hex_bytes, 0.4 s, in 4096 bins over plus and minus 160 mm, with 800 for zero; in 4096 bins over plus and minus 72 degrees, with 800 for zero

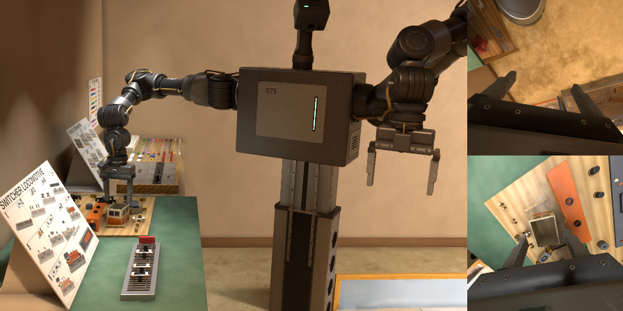R -380 508 1602, 0 100 0, -99 0 16, 70. L 361 256 981, 0 100 0, 89 0 -45, 110. Base. Camera 605, 1 21 98, 100 -4 0

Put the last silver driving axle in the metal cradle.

8027FD9E48008008005CA800800800800800800000800800800
